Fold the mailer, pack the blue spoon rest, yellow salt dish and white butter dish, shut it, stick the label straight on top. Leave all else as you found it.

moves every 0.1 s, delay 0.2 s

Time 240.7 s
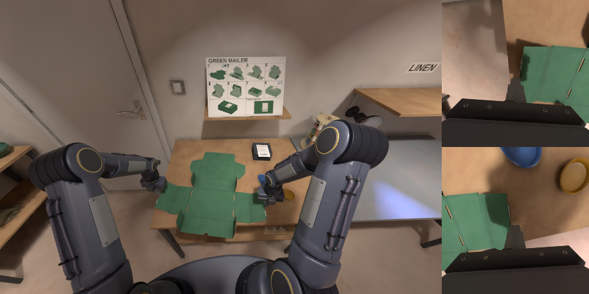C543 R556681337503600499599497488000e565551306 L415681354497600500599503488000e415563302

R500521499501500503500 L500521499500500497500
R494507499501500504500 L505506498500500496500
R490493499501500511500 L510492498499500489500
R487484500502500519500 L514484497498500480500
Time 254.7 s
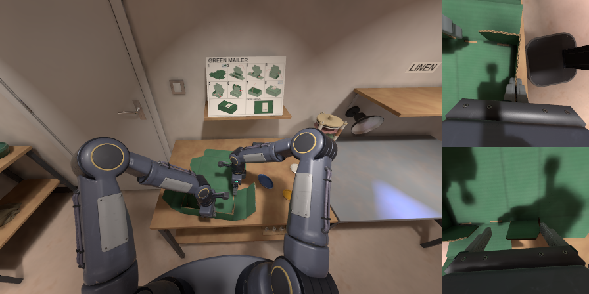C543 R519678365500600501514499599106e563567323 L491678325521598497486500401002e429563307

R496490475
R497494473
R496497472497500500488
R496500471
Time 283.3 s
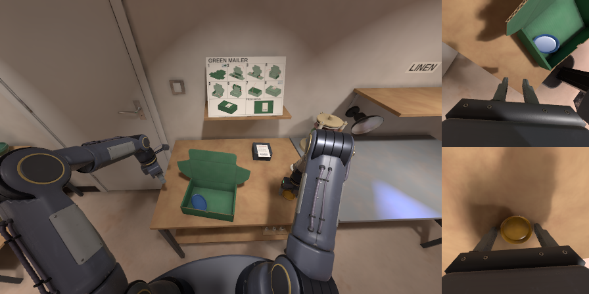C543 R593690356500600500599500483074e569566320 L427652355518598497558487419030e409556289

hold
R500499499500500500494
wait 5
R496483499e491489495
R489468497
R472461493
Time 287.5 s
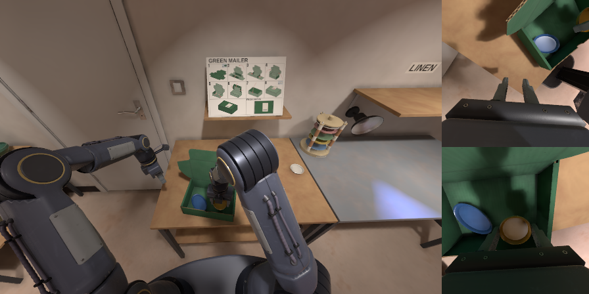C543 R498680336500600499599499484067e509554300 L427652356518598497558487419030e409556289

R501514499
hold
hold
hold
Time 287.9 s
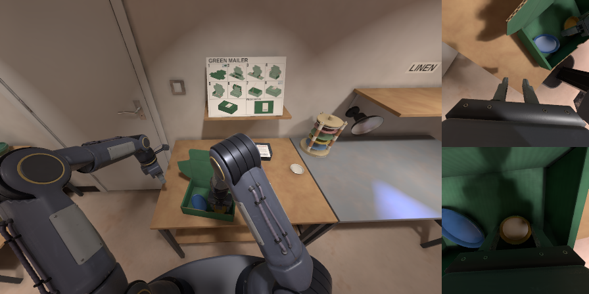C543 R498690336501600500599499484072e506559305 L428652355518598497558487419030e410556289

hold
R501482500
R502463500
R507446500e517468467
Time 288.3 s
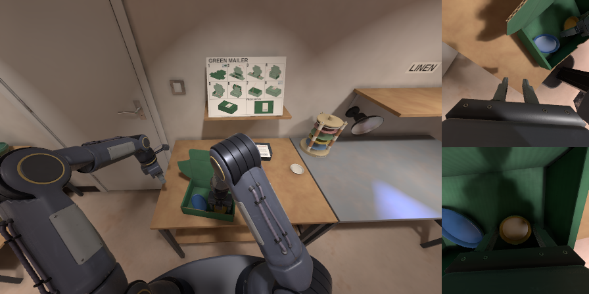C543 R498688336500600500599500484077e507558303 L428652355518598497558487419030e410556289

R517444500501501500505e523468466
R537458503502503500500
R556478505502505499509
R568493506502506498500
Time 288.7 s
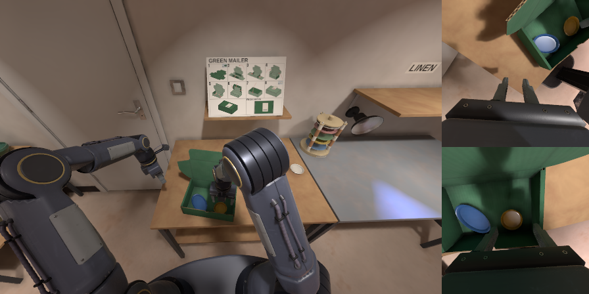C543 R505667337500600502598500482082e517545291 L428652356518598497558487419030e410556290

R572498506503506498504
R572500506503506499500
R569500509503506499503
R568501516503506498500
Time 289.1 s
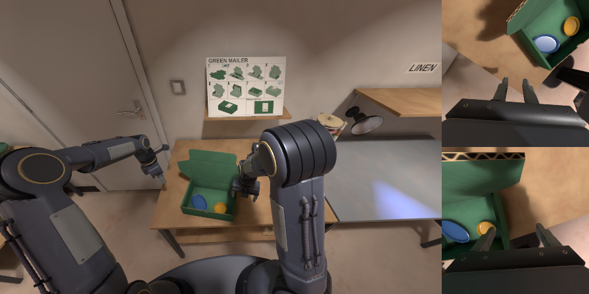C543 R529665339502600505597500475090e528542292 L427652356518598497558487419030e409556289

R565502524503506498500
R560503534503505499500
R555504540502504499504
R554505543502503499500
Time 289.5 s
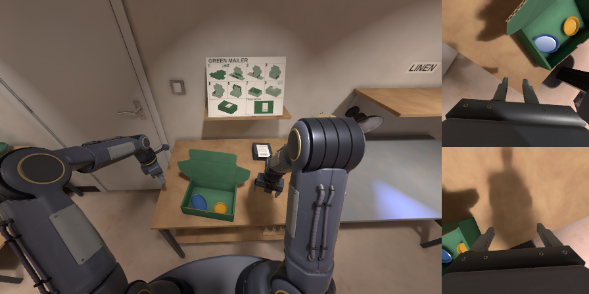C543 R559666349504600509594500466093e546544300 L427652356518598497558487419030e409556289

R554506545502503499503e520525532
R553506543502503499500e519527530
R552505544503504499500e520530529
R553505544503504499500
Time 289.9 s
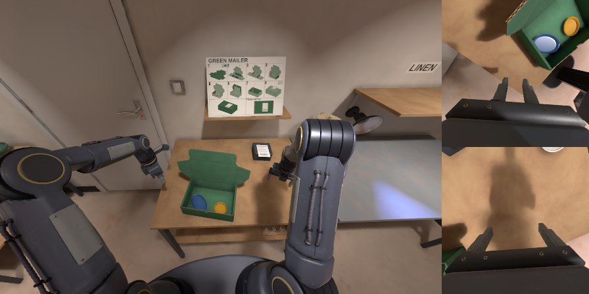C543 R579668365505599510593499463100e553551309 L427652356518598497558487419030e409556289

R553505544502503499504
R552505543502503499500
R553505544503503499500
R548507540503503499500
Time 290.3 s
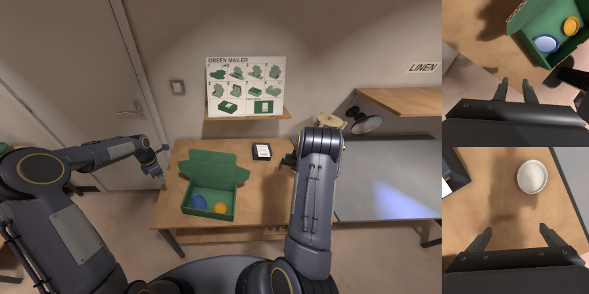C543 R601671383507599512591499458104e562564320 L427652355518598497558487419030e409556289

R543510536502503499500
R531517527502503500500
R519522516502502500503
R507517507
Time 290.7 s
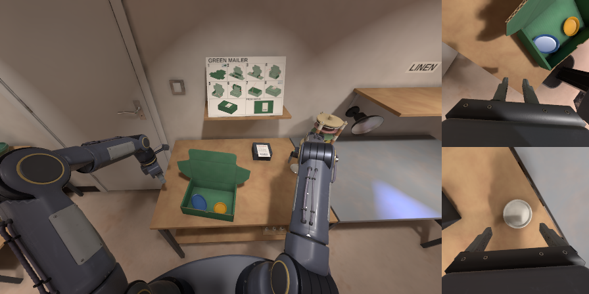C543 R620675399508599514589499454104e574584329 L427652355517598497558487419030e409556289

R501507503
hold
hold
hold
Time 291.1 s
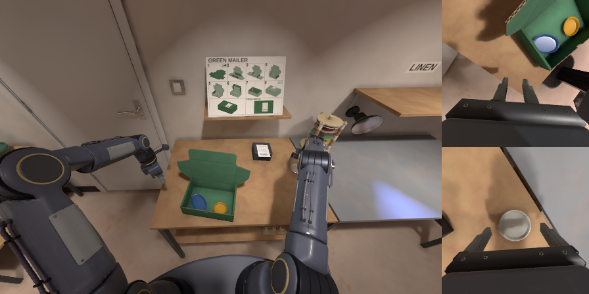C543 R623681402508599515588500453107e578595331 L427652355517598497558487419030e409556289

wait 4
R498498499
hold
hold
R500499498
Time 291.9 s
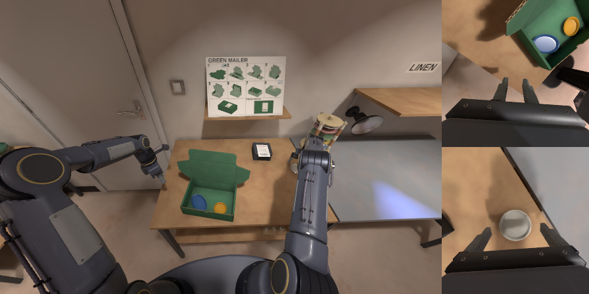C543 R623680402508598515588500453107e578595331 L427652355517598497558487419030e409556289

R500500498
R500508499
R499518500
R499523500
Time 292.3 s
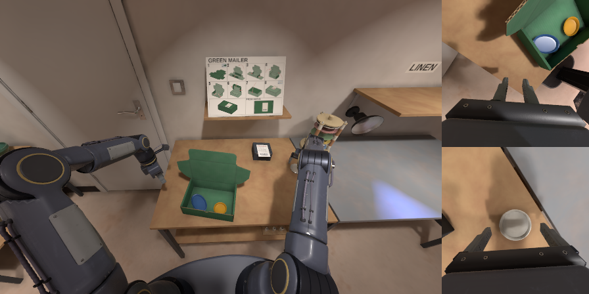C543 R623681402508598515588500453107e578595332 L427652355517598497558487419030e409556289

R499520500
R499513499
hold
hold
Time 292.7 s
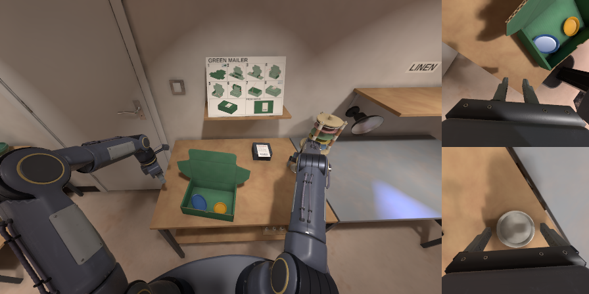C543 R622690402508599515588500453107e578601333 L427652355517598497558487419030e409556289

R500498499500500500471
hold
hold
hold
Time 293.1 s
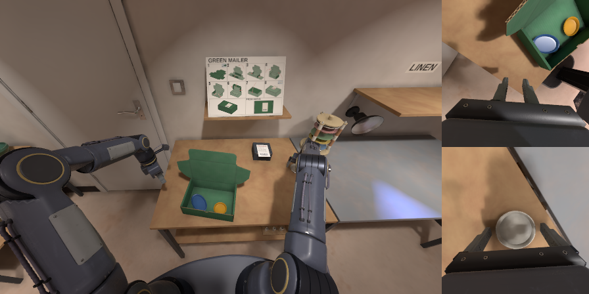C543 R623690402508599515588500453107e578601333 L427652355517598497558487419030e409556289

hold
hold
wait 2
R496482497
R490466493
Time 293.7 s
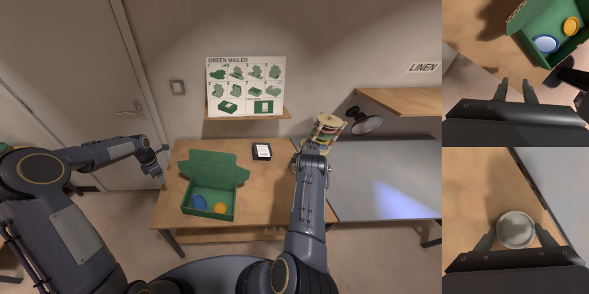C543 R623690402508599515588500453083e578601333 L427652355517598497558487419030e409556289

R476460483
R462467472e469441488
R451475465
R446479462499499500500
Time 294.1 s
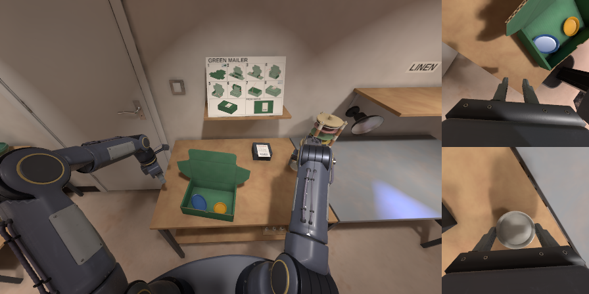C543 R616679398508598516588500453083e575588330 L427652355517598497558487419030e409556289

R445483460499499500500
R446483461
R444484460
R446484461
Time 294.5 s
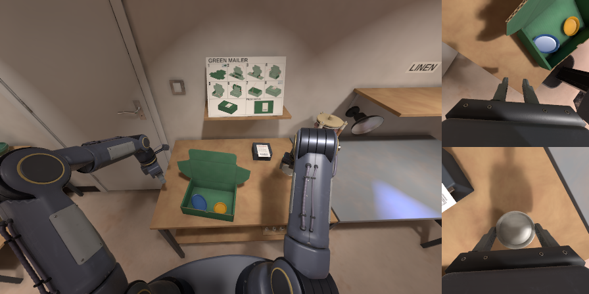C543 R595671383508598516589500454083e561566322 L427652355517598497558487419030e409556289

R445484460499499500500
R446484461
R446484461
R446483462500499500500
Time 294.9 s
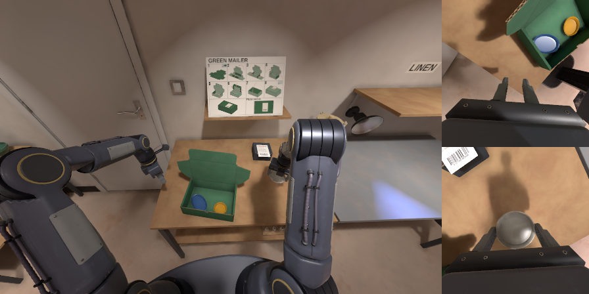C543 R569663365508598515589500455083e546548306 L427652355518598497558487419030e409556289

R445483461e469481461
R445484462
R442489469
R438494477500499500500
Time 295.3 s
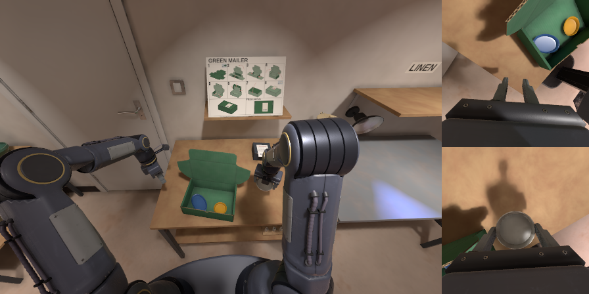C543 R550658351508598516589500455083e537541294 L427652356518598497558487419030e409556289

R434501490
R434507501
R434510509499499501500
R433511510500498501500
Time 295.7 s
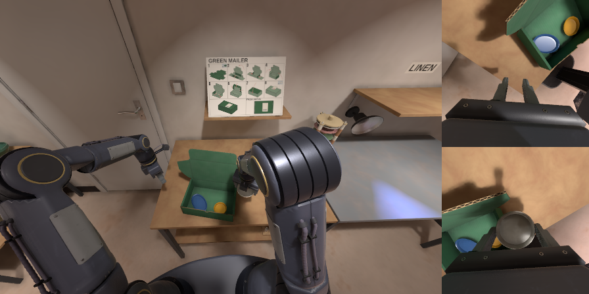C543 R522657345509598516590499456083e519541283 L427652356518598497558487419030e409556290

R435512511500498501500
R441512511
R456513514500499501500
R473514515
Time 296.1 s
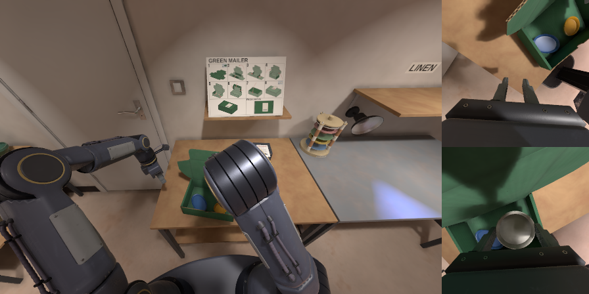C543 R495662349508598515591499458083e502550285 L428652356518598497558487419030e410556289

R489510512
hold
hold
R501499499
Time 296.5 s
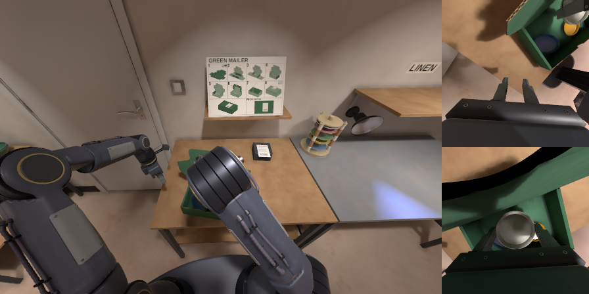C543 R488666354508599515591499458083e498555288 L428652356518598497558487419030e410556289

hold
hold
R502499500
R503499500
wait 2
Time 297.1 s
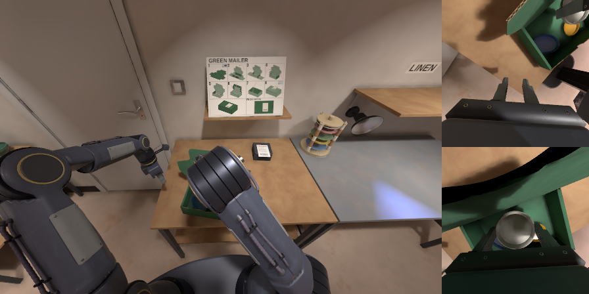C543 R488666354507599515591500458083e498555289 L428652356518598497558487419030e410556289

hold
R501516499e492510506
R501532499
R501545499
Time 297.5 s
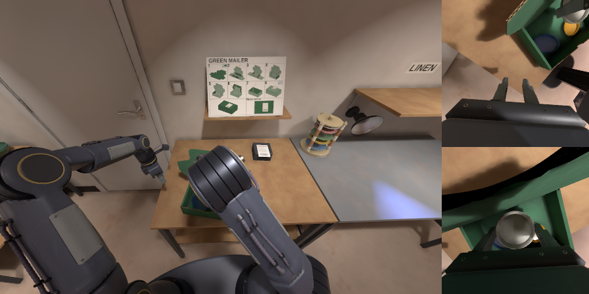C543 R488666354507599515591500458083e498555289 L428652356518598497558487419030e410556289

R500545499
R501538499
R501526499500500500510
R501513499
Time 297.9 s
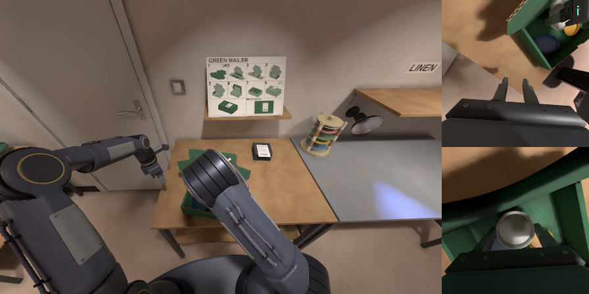C543 R488684354508599515591499458083e492566297 L428652356518598497558487419030e410556289

hold
hold
hold
hold
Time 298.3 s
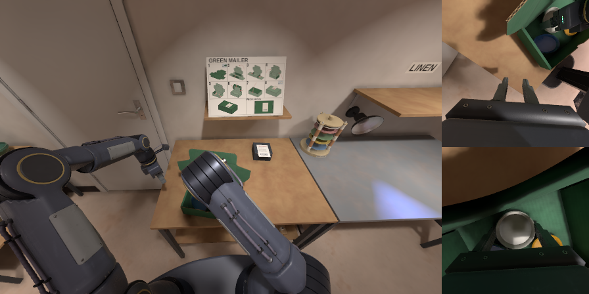C543 R488689354508599515591499458083e491568299 L428652356518598497558487419030e410556289

hold
hold
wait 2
R501482500 L504494500501503500500
R501463500 L507489500501507499500
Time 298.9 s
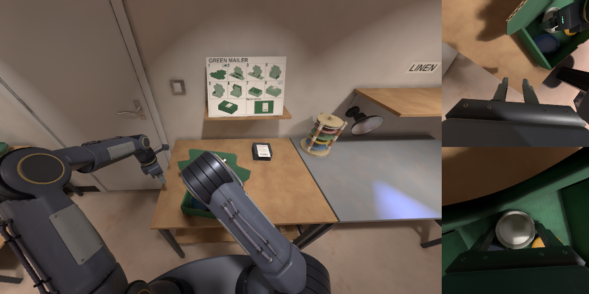C543 R488689354508599515591499458093e491568299 L428652356518598497558487419030e410556289

R501448499501499501500 L510484501502510498500
R504446498501497500491 L510483501502511498500
R514447496501491500500 L511482501503512497500
R525451494501484501478 L512480501503513497500
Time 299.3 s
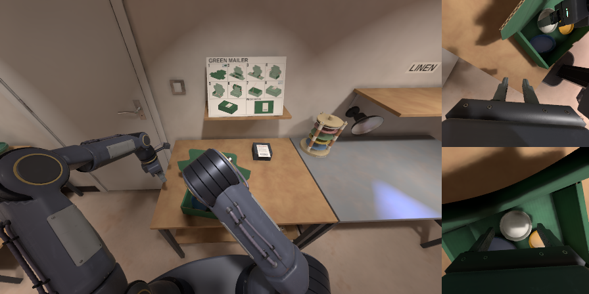C543 R488674354507598516591500459093e497557291 L430648356519598497549488414030e410555288

R537459491501476501500 L513480502503514497500
R544465489502471501472 L514480503503515497500
R546469488502469502500 L514482505503515497500
R546470487502468502487 L515483508503514497500
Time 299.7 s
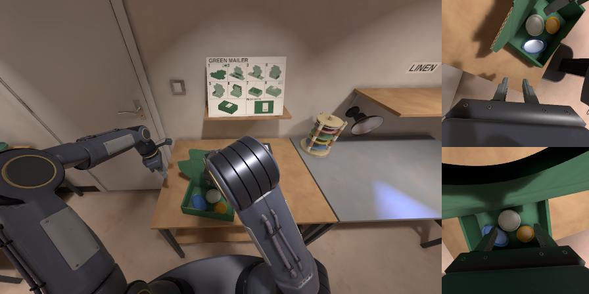C543 R499656351501598519599502484065e518542285 L435640357523597497531490406030e410554287

R547470487502468501500 L515486511503514497500
R546470487502468501488 L515489514503514497500
R543471490502467501500 L514492515502513497500
R539472495503464502497 L514495516502512498500
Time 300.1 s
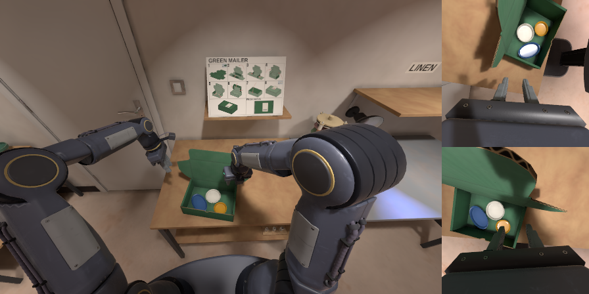C543 R516645347491598520597504524045e541535280 L439634360526597496513492401030e410555289

R525479507503462502500 L513497516502510498500
R511486519503460502500e500503516 L512498516502509498500
R497494529503459501500 L509499514502507498500
R492496532503461501500 L507499512502506498500
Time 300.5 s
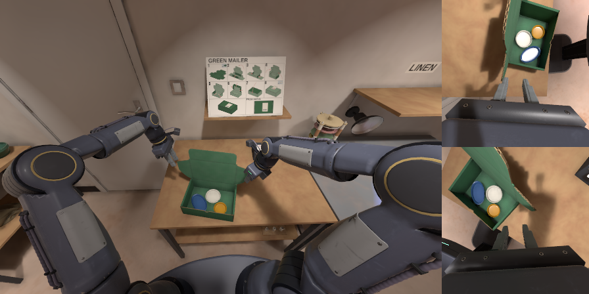C543 R531633347477596515569505573030e561536275 L445632368528596494494495400030e412561298

R492498527503467501500 L507499509502505499500
R494498521502474502500 L506498507501505499500
R497499511501485501500
L501499500
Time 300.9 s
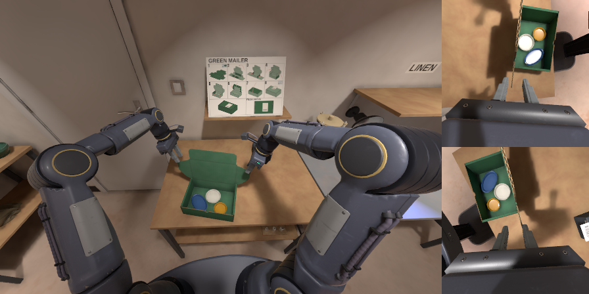C543 R529632358471595505525502597030e556539288 L449632373530595494485498401030e414564301

hold
hold
R500499499
hold
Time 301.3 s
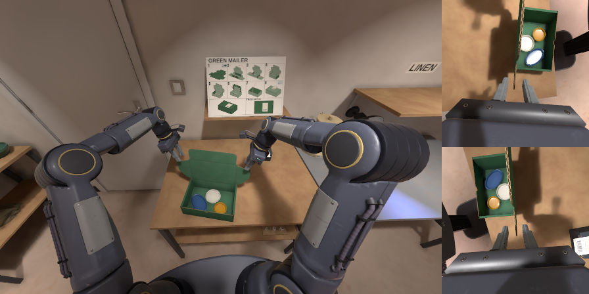C543 R528632360470595503516502599030e556540290 L449632373530595493484498401030e414564302

hold
R499499498
hold
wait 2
R500512499500501500486 L499512499500501500486
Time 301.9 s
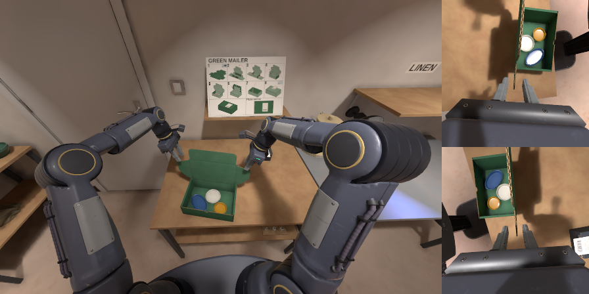C543 R528632360470595503516502599030e556540290 L449632373530595493484498401030e414564302

R500524499501502500479 L499524499500502500479
R500529499500502500500 L499529499
R500522499500501501472 L499523499500501500470
R500512499 L499513499
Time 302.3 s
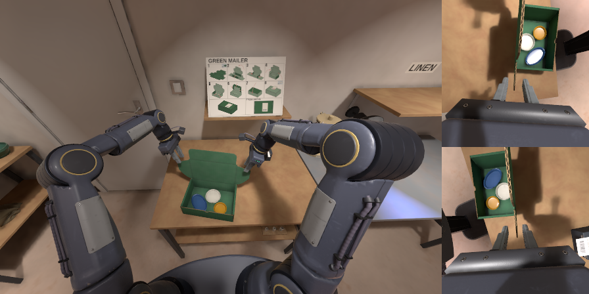C543 R528638360470595504518502598020e555541293 L449638374530595492482498402030e413567303

R500505498
hold
R500505498500501499500 L501499499500499500500
R499505496500508499500 L501499496500492500500
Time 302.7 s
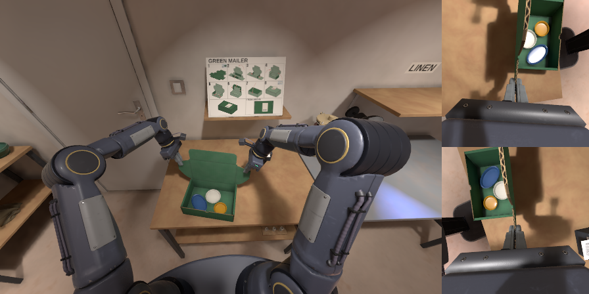C543 R528642361469595504518502598002e555541294 L449643374530595492482498402002e413568305

R498505493500517499500 L501499493501483501500
R496505489500527499500 L501499489500473501500
R494505487499535499500e487491481 L502499486500465501500
R491505486499541499500e480491480 L505499484500459501500
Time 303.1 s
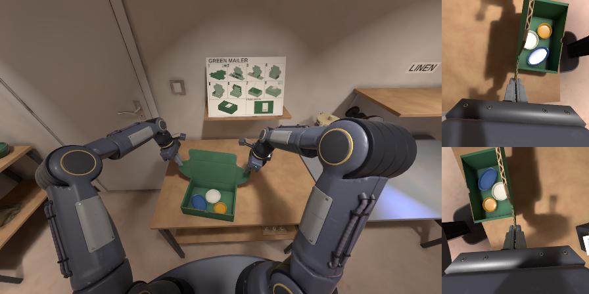C543 R528642360470595507528502596002e555540292 L449643373531595496493498400002e412565302

R489505486499544499500e473492480 L508499483500455502500
R486505488499544499500 L510499484499454502500
R485505490498545499500 L512499485499454501500
R483505492498545499500 L514499487499454501500
